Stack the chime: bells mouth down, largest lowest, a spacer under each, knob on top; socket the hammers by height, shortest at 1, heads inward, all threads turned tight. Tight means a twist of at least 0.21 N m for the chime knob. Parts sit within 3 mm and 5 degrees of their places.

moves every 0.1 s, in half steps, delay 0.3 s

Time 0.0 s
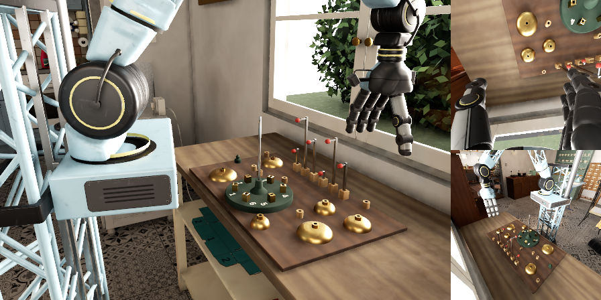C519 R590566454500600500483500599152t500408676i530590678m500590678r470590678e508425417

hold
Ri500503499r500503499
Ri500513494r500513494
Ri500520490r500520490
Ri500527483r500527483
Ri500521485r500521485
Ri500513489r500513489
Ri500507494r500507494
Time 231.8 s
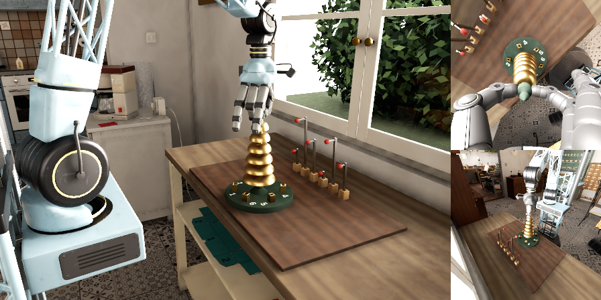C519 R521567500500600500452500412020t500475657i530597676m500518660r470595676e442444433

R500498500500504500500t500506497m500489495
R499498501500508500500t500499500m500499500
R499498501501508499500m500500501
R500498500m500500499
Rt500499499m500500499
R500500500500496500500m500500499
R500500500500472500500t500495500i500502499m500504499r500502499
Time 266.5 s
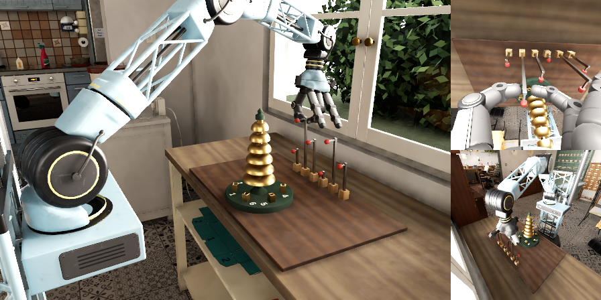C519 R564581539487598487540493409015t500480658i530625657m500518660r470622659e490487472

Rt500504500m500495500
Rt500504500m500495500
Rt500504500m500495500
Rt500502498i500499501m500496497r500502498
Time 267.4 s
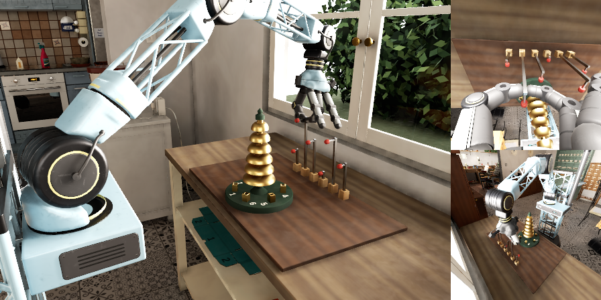C519 R564580539487598487540493409002t500485657i530620661m500510659r470619662e490487472

R493442496500494500500i500492505
R484438494501482499500i500492505
R473444488503466497500i500492505r500503498
R460450485503450494500i500492505
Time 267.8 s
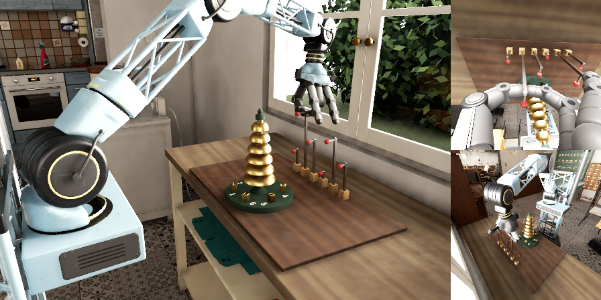C519 R563572539487598487542493409001t500485657i530610668m500510659r470606672e489484471

R454456482503438494500i500492504e453434454
R448460479505430494500e452432445
R447462478507428495500i500496502r500503498
R444462478507428495500i500496501
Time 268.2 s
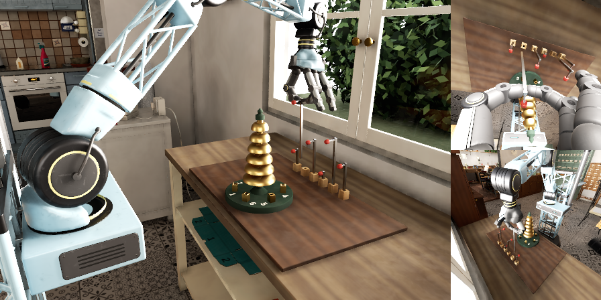C519 R557562536495599486568493427001t500485657i530600674m500509659r470605672e481473464

R445462480507426495500
R444466475507426498500
R444472470504426501500
R442482466501426501500
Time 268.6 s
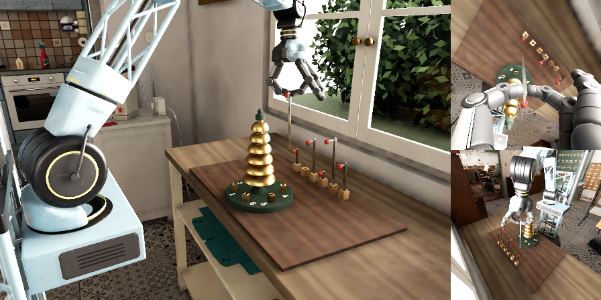C519 R546555532505599491595493469001t500485657i530594676m500510659r470606672e470460452

R443492458500426500500
R440498453499426501500
R440500447497426500500
R440502447497426500500
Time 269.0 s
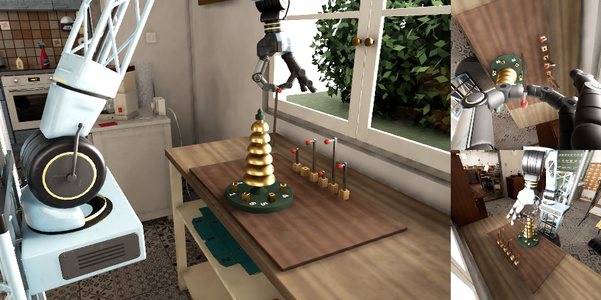C519 R534551526509600497598492521001t500485657i530594676m500510659r470606672e460451440

R440502447496428499500
R440502447496428499500
R440504447496426499500
R438504446496426499500
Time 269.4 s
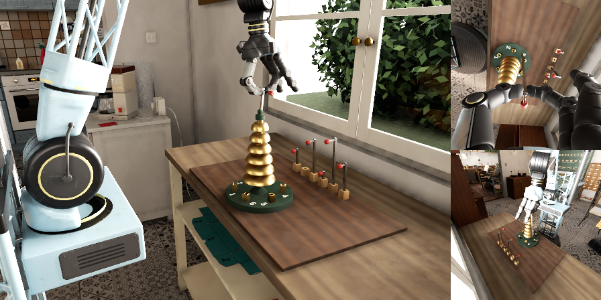C519 R522552515510599500574492566001t500485657i530594676m500509659r470606672e448445429

R440504444497426497500
R448506447498428496500
R464512448498430496500
R482518451498434496500
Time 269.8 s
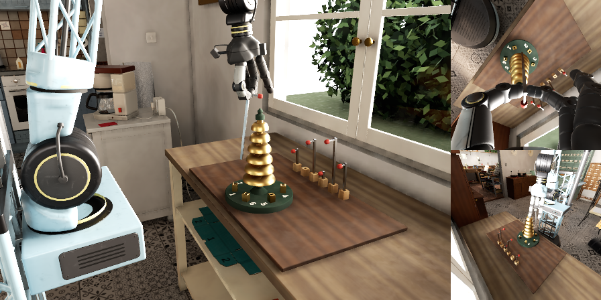C519 R510553504512599504531493595001t500485657i530594676m500509659r470606672e433441420

R498522452498436496500
R507524454500438494500
R512526454501440493500
R514526456501442493500
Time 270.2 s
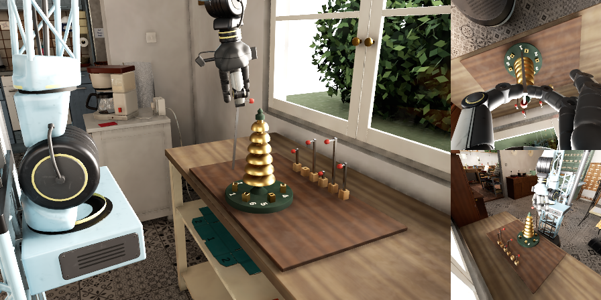C519 R505556495512599509484493598001t500485657i530594676m500509659r470606672e422439414

R515526457503444494500
R515526457503444494500
R517526458504446496500
R513520466503456497500
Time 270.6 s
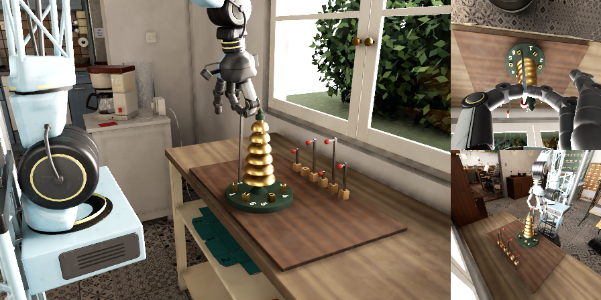C519 R507561487512598515450493586001t500485657i530594676m500510659r470606672e420439413

R509514476503468497500
R505510486500482497500
R502504491500490497500
hold
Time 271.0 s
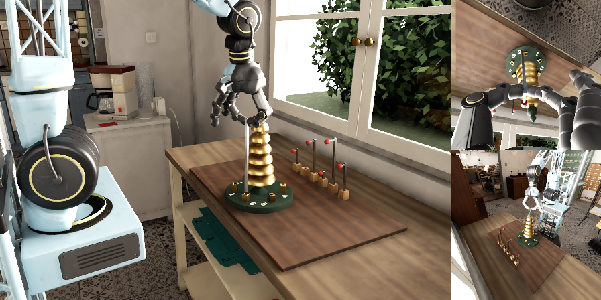C519 R510566479508597522423492563001t500485657i530594676m500509659r470606672e421439412

R501500499
hold
hold
hold
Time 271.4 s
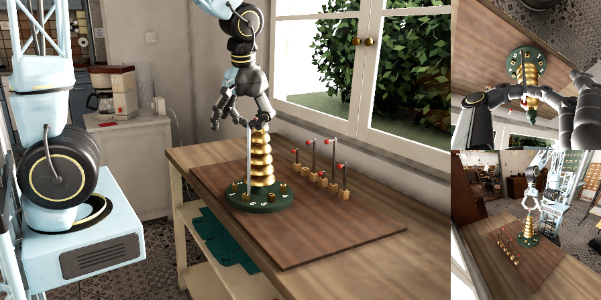C519 R511567478508597522420493559001t500485657i530594676m500509659r470606672e421439412

hold
hold
R499500507
R498500511501498501500
R497502524
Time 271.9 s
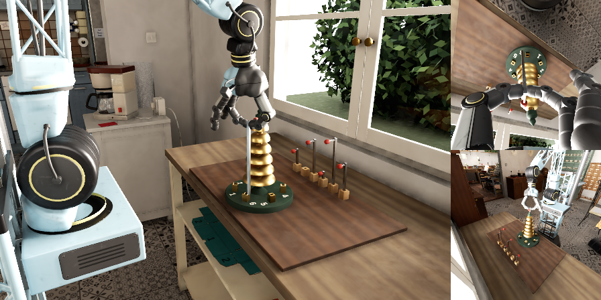C519 R511567478508597522420493559001t500485657i530594676m500509659r470606672e421439412

R497504530
R494508530
R495512523
R496514513
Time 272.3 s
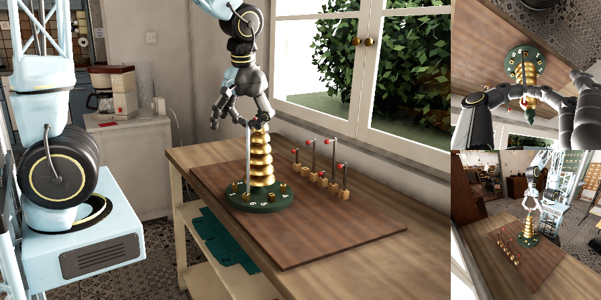C519 R510567480507597523419492559001t500485657i530594676m500510659r470606672e422439412

R499516507501500501500
R500512503
R500508500
R500504500
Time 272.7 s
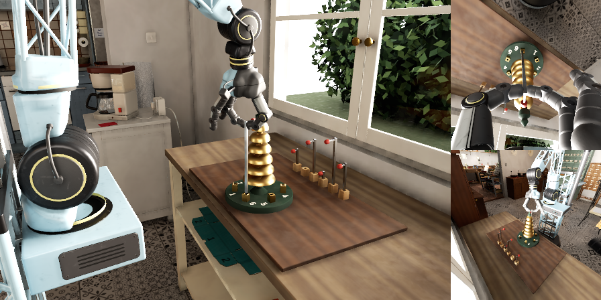C519 R510570485507597522419492559001t500485657i530594676m500509659r470606672e426439414

R500502500
hold
R500500500
hold
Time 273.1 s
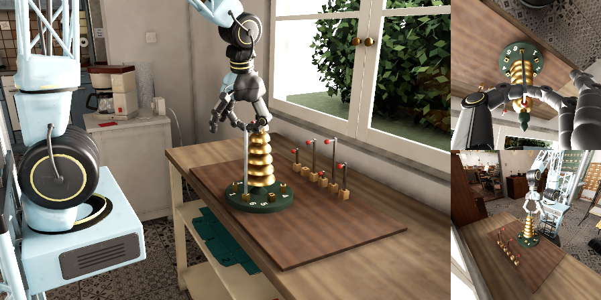C519 R510571486507597523419492559001t500485657i530594676m500509659r470606672e427440414

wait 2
R500504500
R500508500
R500514500
R500516500
R500516500
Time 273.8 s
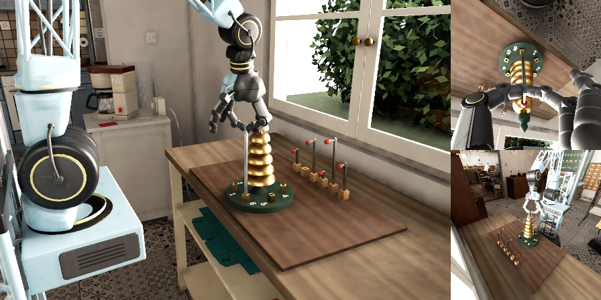C519 R510572486507597523419492559001t500485657i530594676m500509659r470606672e427440414

R500512500
R500506500
hold
R501500499
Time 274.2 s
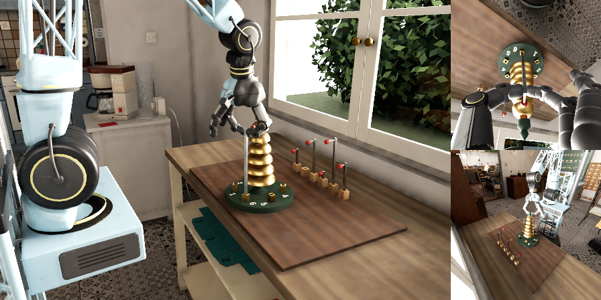C519 R510575486507597523419492559001t500485657i530594676m500510659r470606672e430440415

hold
hold
hold
Rt500504498m500493496r500501499
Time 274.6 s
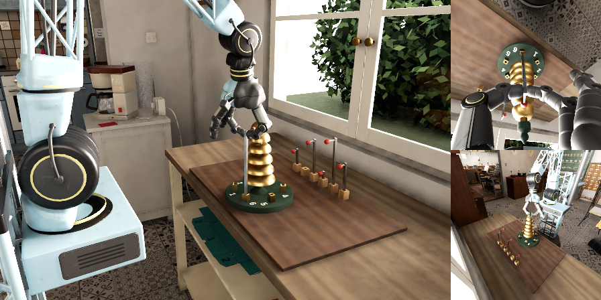C519 R510576486507597523419492559001t500485657i530594676m500509659r470606672e430440415

R500498500t500500499m500499500r500501500
Rt500499500m500501500r500501500
hold
Rt500499500
Rt500499500i500502499m500501500r500501499
Rt500495500i500506498m500506499r500504497
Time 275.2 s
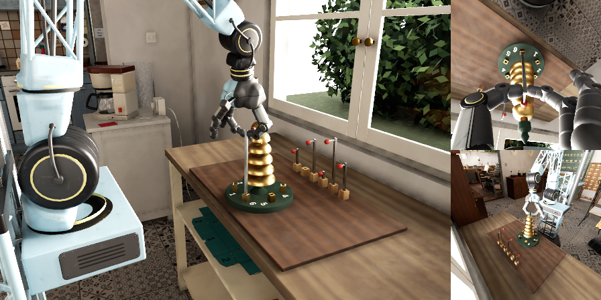C519 R510576486507597523419492559004t500483658i530594676m500511660r470606672e430440415

Rt500490501i500517491m500512499r500507495
Rt500491500i500520489m500510500r500515489
Rt500496500i500519488r500514490
Ri500513490m500502501
Ri500508493r500512490
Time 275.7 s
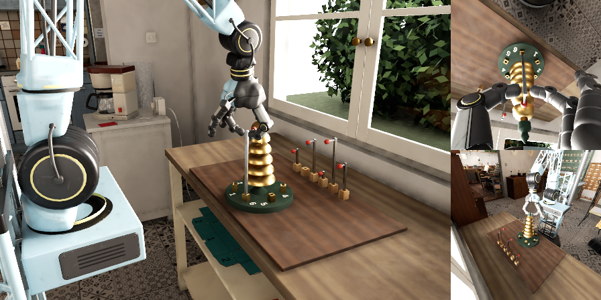C519 R510576486507597523419492559022t500476658i530609669m500521659r470608670e430440415

R499496499i500505495
R499492499r500505496
R499478499500504500500i500502499r500505496
R500464497500510500500r500503497
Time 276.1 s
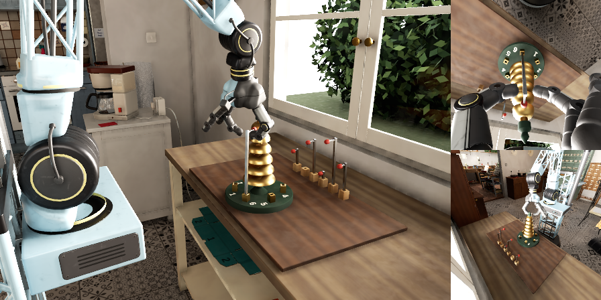C519 R510575486507597523419492559025t500475658i530622658m500523660r470620661e430440415

R503456497500524500500
R506456500501540499500r500503497
R511460502501554499500
R512464505501560499500
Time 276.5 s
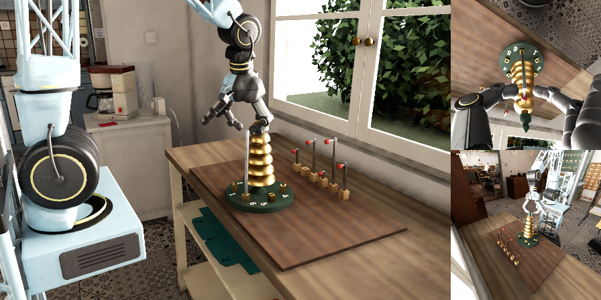C519 R510570485508597523422492562025t500475658i530625657m500523660r470622659e426440414

R514466505500562497500
R516468506500562497500
R514470505501562499500
R516472504501562499500
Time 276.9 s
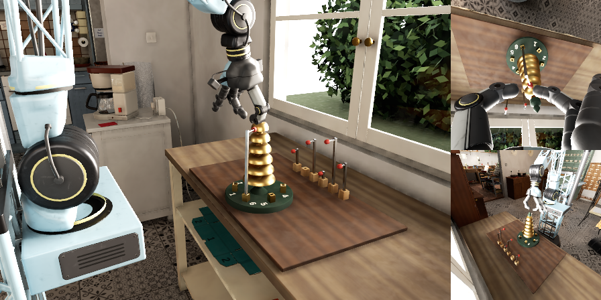C519 R512562486518597518455492589025t500475658i530624657m500523660r470622659e420439412

R516472504500562497500
R521480506500562497500
R527488509499562499500
R536498508500564500500
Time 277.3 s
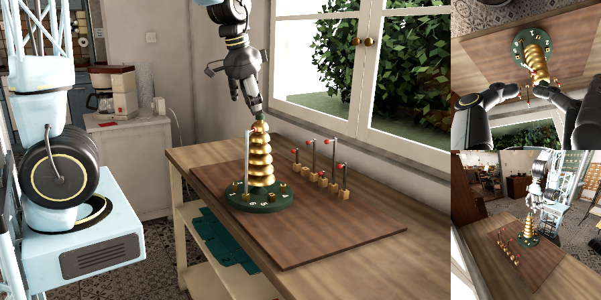C519 R516556486525596509497492600025t500475658i530624657m500523660r470622659e419439413

R541504508500566500500
R549510509501570499500
R553514511499572499500
R554518512499574499500e592520533
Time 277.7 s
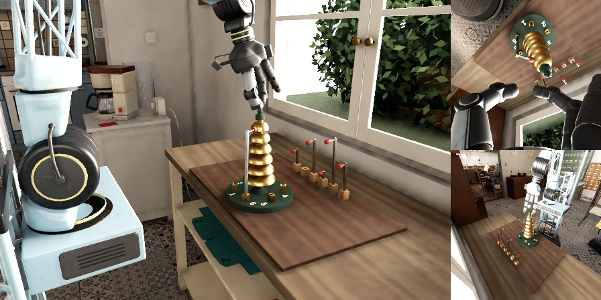C519 R522555488526596496540493591025t500475658i530624657m500523660r470622659e429440417

R556518510499574499500
R557518509501574499500
R556518511501574499500
R554518512500574500500
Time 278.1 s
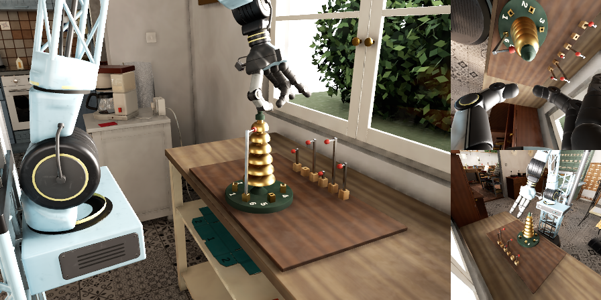C519 R533558490521596483580493560025t500475658i530624657m500523660r470622659e447444424

R556520510499574499500
R556522513499574499500
R554526515500574500500
R557530515500574500500
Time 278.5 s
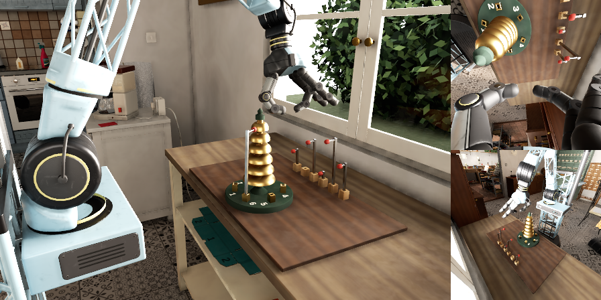C519 R544561492510596474599493512025t500475658i530624657m500523660r470622659e463451433

R556534516500574500500
R556536519500574500500
R556536519500572500500
R554536518500572500500e565556527
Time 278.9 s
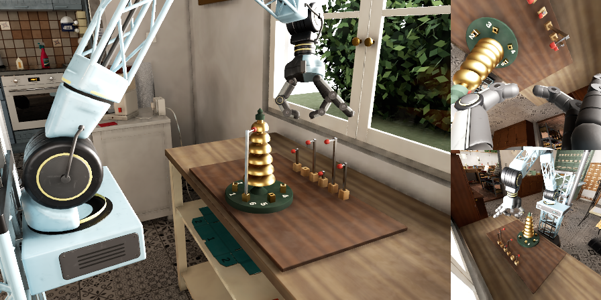C519 R555567495495596472591493460025t500475658i530624657m500523660r470622659e477460442

R550534519501568499500
R543530515501560499500
R532520510500542500500
R519512506500526500500
